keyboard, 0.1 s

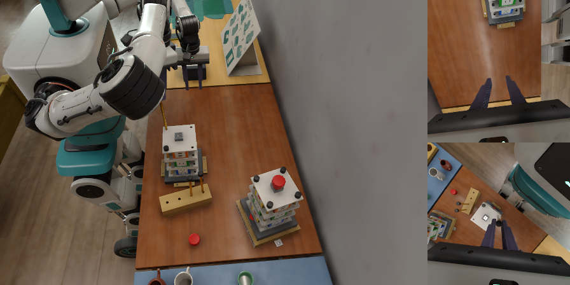R -171 581 634, -13 99 -8, -57 0 82, 16. L -88 752 867, 0 100 0, -100 0 -8, 41. Base. Camera 931, -1 79 61, 100 1 0

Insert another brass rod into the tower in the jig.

R> f11 x3
